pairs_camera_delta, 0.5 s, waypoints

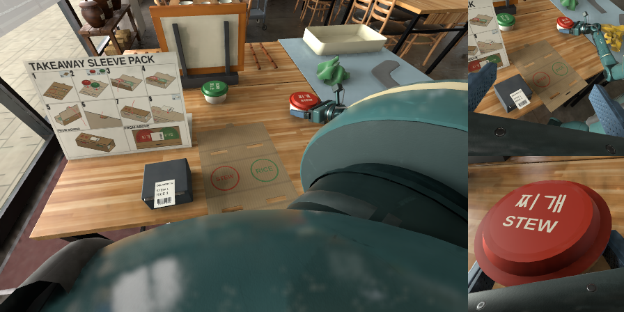R 283 -199 758, -51 -35 79, 83 -43 35, 99. L -212 -24 94, 46 -28 84, 85 42 -33, 110. Base. Head -39 52. Camera 507, 0 -61 -79

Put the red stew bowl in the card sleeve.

R: position x=-138 y=+99 z=-106 rotation rx=+0.2 ry=-12.6 rz=-15.9 grip=-7 | L: position x=+0 y=+1 z=-1 rotation rx=+0.1 ry=+0.0 rz=+0.0 | base forward=+0 left=+0 turn_left=+0.0
